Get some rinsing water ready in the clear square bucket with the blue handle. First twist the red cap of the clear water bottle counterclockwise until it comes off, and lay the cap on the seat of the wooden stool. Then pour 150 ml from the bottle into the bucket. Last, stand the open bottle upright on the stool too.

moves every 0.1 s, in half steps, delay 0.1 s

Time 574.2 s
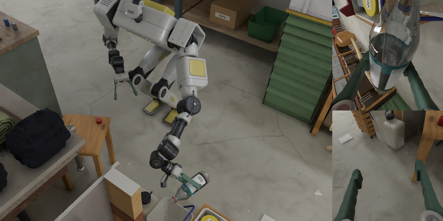C544 R432864650526550417405499470123e394841790 L535874486577558473461576551069e527807570

Le520518510
Le517516511
hold
Le515512509
hold
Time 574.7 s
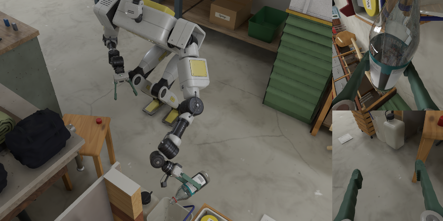C544 R432864650526550417405499470123e394841790 L535874486577557473461577551069e531811572

Le513512510
hold
hold
L500516500494500505500e514514511
L500542500488500516500
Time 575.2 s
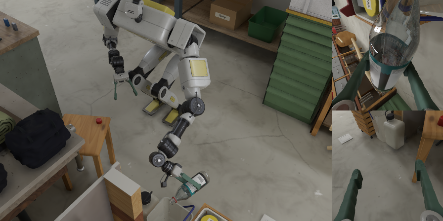C544 R432864650526550417405499470123e394841790 L535874486577558472461577551069e534813574

L500554500483500522500
L498544499480500522500
L495530496480500522500
L494520495482500524500
L492514494482500524500
